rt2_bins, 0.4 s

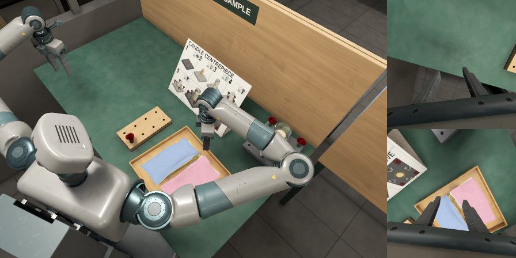R 436 -260 167, 0 -1 -100, -94 -34 0, 60. L 487 472 239, 0 0 -100, 0 -100 0, 61. Base. Camera -76 -408 1078, 50 20 -84, 39 -92 1

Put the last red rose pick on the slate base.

0 121 162 127 128 128 128 135 128 128 128 128 128 128 133 128 128 128
